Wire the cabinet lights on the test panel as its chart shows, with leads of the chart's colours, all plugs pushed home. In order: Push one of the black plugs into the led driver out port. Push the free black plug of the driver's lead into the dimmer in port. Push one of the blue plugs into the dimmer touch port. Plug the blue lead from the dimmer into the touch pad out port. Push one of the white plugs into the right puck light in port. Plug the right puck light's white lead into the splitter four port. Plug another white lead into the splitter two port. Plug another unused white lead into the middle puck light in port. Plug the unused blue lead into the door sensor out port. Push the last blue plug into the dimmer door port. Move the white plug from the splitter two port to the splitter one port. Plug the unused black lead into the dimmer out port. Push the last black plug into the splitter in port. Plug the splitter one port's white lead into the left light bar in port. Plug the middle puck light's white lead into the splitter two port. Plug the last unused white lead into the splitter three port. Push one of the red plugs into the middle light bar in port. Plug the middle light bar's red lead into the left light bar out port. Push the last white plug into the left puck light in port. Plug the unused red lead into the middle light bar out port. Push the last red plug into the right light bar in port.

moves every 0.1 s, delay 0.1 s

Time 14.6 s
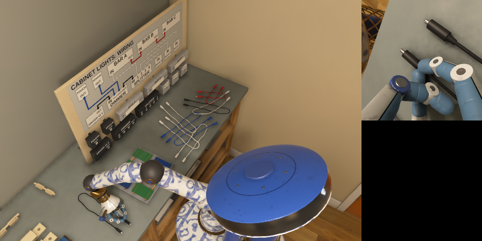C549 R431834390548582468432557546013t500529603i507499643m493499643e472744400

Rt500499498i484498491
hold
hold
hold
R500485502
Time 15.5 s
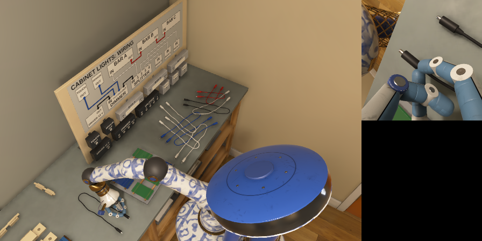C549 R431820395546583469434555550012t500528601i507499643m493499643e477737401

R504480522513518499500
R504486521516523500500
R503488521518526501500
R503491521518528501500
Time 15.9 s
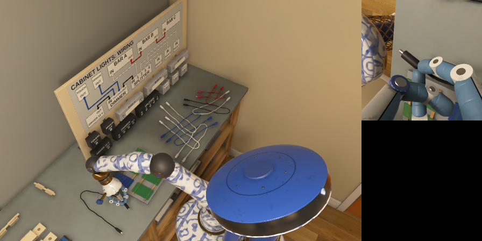C549 R433814403538589474451544575012t500528600i507499643m493499643e482732400

R502494521517529502500
R502495520516530503500
R502495520516531503500
R502497520514531504500
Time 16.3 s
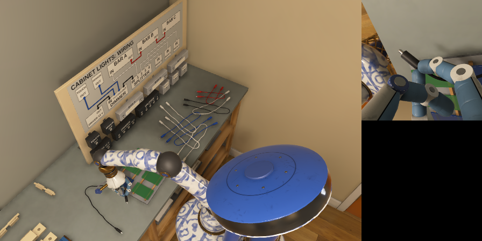C549 R433811414524596483494519598012t500528600i507499643m493499643e490724397

R501498520513531505500
R501498520512531506500
R501499520511532506500
R501500521510532507500
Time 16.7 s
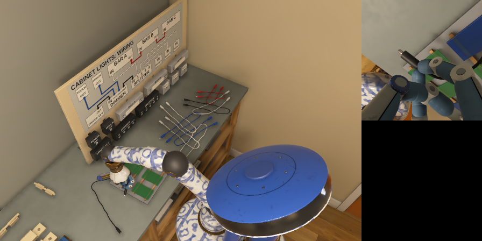C549 R433811423511599492539503592012t500528601i507499643m493499643e496720395

R501501521509532508500
R500501521508532509500
R500501521507532509500
R500502522505532510500
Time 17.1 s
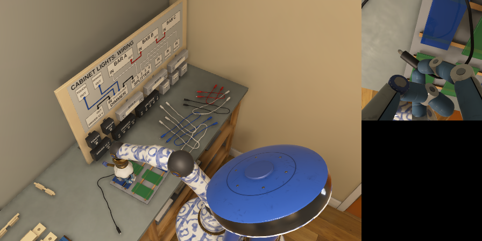C549 R433811432497600502577501564012t500528600i507499643m493499643e501718394

R499502522504532511500
R499503523503532512500
R499504524502532512500
R498504525501532513500
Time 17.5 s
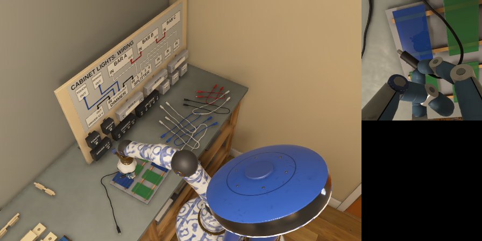C549 R433812441484598509595512528012t500528601i507499643m493499642e503716393

R497505526500531514500
R496506527499530514500
R495508530498530515500
R493509531497528514500
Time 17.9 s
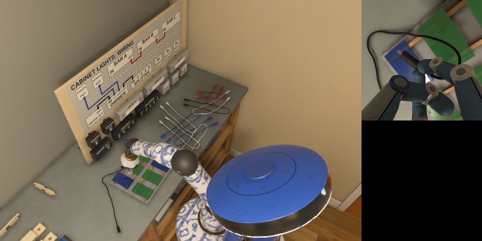C549 R430815454470593520591534478012t500528600i507499643m493499642e503717394

R491511533497524513500
R486513536497518511500
R482515538498512508500
R478516536499506504500
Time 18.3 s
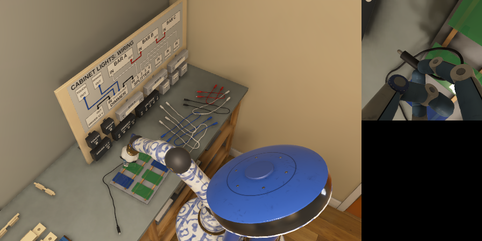C549 R425820469462589525575545452012t500528600i507499643m493499642e495722401

R475516532500502502500
R475514525
R479511518
R487507509
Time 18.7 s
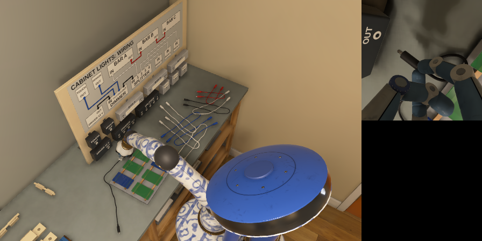C549 R415826481462589526573546450012t500528601i507499643m493499643e485731409

hold
R499500500
hold
R499499500
R494497502499500498500
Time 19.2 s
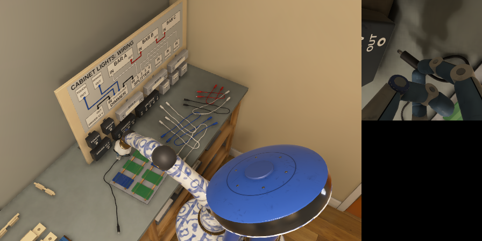C549 R414827481461588526573547451012t500528600i507499643m493499643e484732410

R488496504498500496500
R485497505497499496500
R487497506498499497500
R491498505
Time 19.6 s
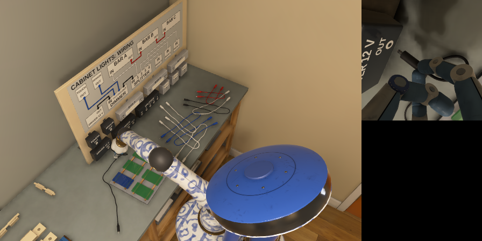C549 R409826483466591523576541450012t500527601i507499643m493499643e479738411

R494499503
R494499503
R494500504
R495500503
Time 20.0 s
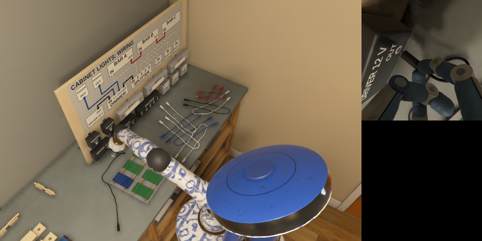C549 R407825485466591522576540450012t500528600i507500643m493500643e477740412

hold
hold
hold
R495499502
R493498504
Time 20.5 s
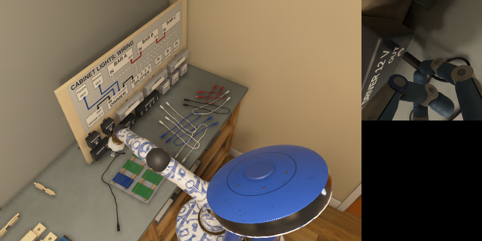C549 R406825485466591523576540450012t500528601i507501643m493502643e477740413

R491498506
R490498506
R489498507
R490499506
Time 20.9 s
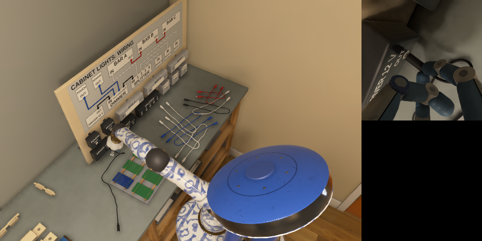C549 R404825487467592522577540450015t500528600i507506644m493506644e475743414

R491499505
hold
Rt500501501
Rt500501502
